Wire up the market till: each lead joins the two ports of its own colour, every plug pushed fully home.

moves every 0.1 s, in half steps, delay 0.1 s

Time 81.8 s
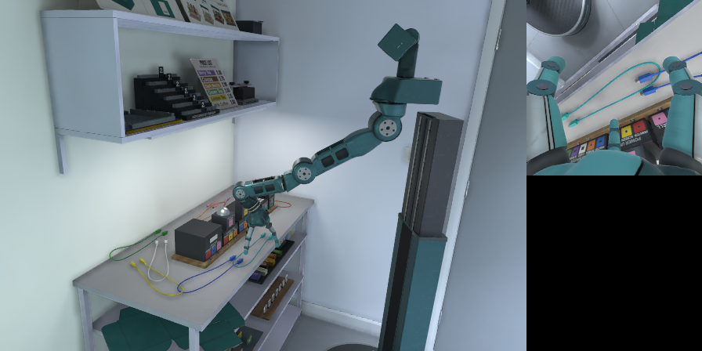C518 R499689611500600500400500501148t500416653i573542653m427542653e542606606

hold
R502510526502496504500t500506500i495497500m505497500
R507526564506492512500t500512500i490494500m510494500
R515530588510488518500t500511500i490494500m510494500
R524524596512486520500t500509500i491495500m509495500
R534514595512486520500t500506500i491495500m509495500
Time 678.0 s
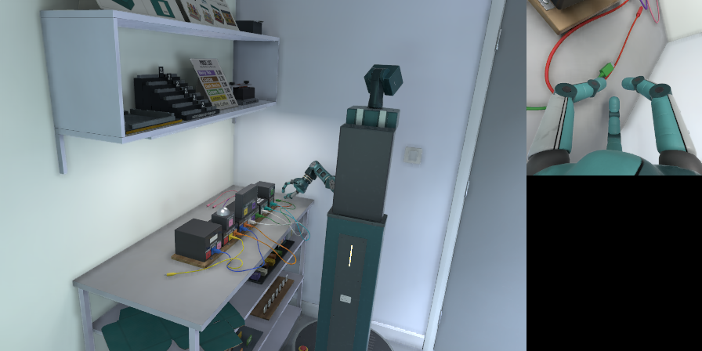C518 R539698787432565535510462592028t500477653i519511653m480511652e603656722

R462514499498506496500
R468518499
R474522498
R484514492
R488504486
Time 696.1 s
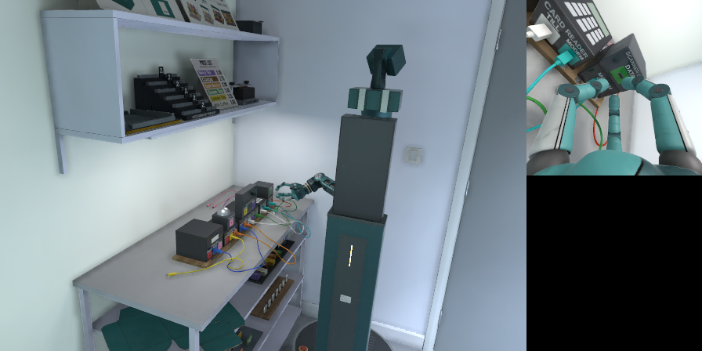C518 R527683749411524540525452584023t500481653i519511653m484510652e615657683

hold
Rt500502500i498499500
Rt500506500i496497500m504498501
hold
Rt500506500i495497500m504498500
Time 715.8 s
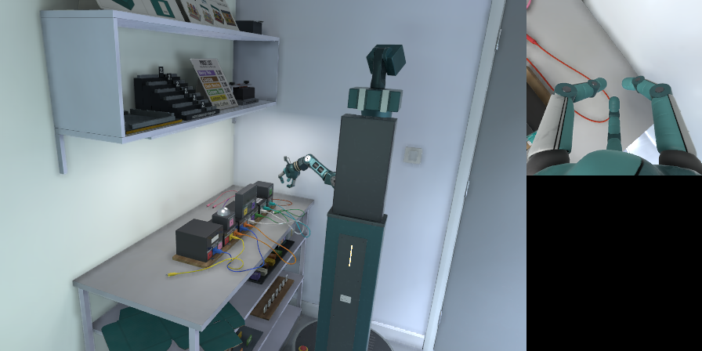C518 R540681793478579557597519512028t500478652i519511653m480511653e602647705

R495506466512466496500
R495506468512466496500
R495508468514466494500
R497506468514466494500
R497506468512466496500
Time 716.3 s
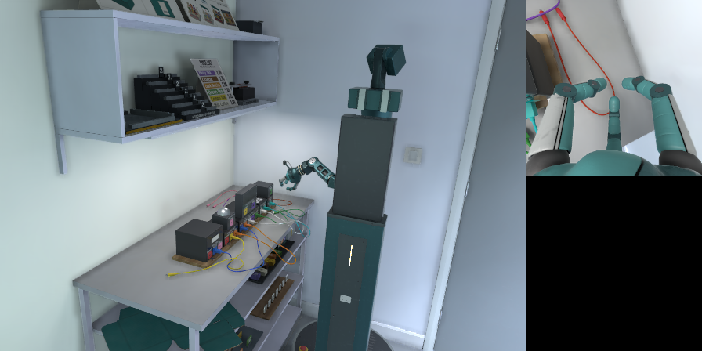C518 R538682784462573557589511545028t500478652i519511653m480511653e606650701

R494506470512466496500
R494508470512466494500
R497508468512466494500
R497506468512466496500
R494506470512466496500
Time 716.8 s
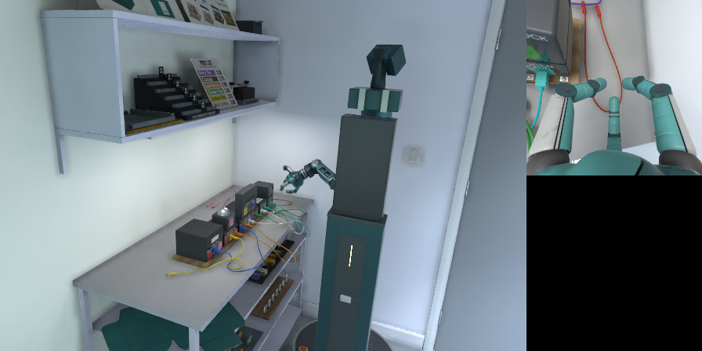C518 R536684775448568551570500572028t500478652i519511653m480511653e608651699

R494508470512466494500
R496506470512466494500
R497506468512466496500
R495506468512466496500
R495508468512466496500
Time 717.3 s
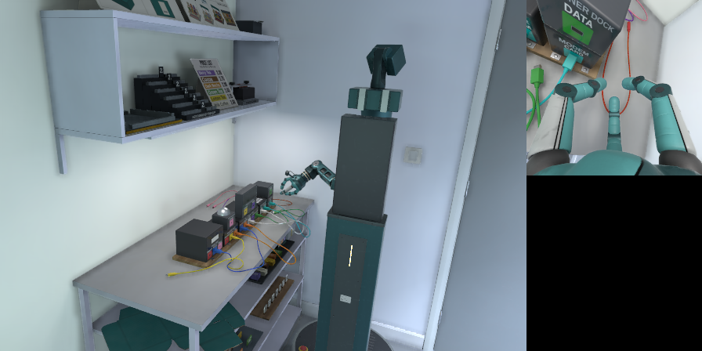C518 R535686765434564539540486591028t500478652i519511653m480511653e608651699

R494506470512466496500
R496506470512466494500
R496506470514466494500
R494508470514466496500
R494510470512466496500
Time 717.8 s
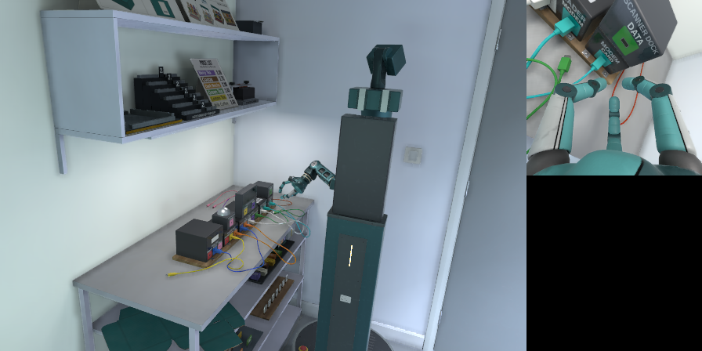C518 R533688757427563526511474596028t500478652i519511653m480511653e607650700

R496514470512466494500
R496524472512466494500
R496530476512468496500
R498520486508480498500
hold
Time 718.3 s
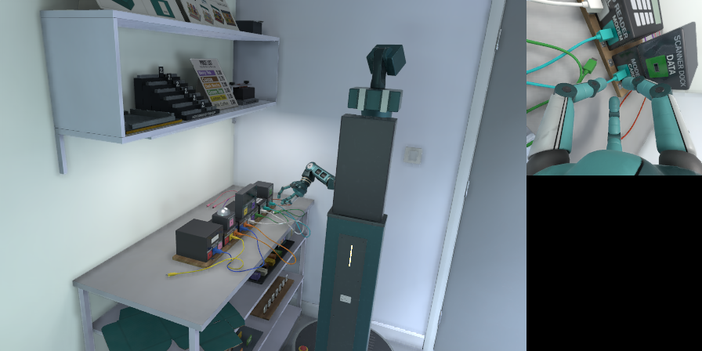C518 R532693749424564509480463591028t500478652i519511653m480511653e605649702

hold
hold
R500490500500502488500
R498480500500502476500
R494478500502502474500
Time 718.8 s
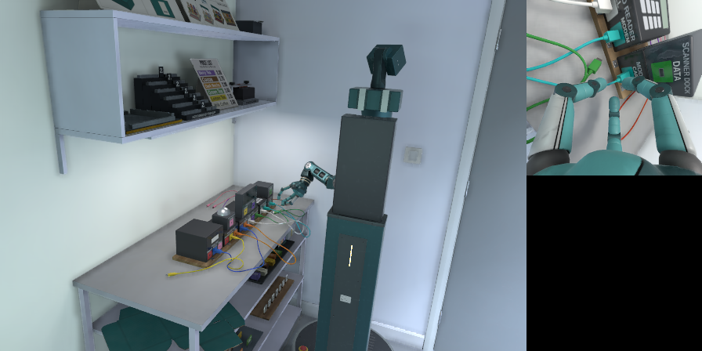C518 R532692748428569508475463590028t500478652i519511653m480511653e604649702

R494488500500500484500
R498498500500500494500
hold
hold
hold
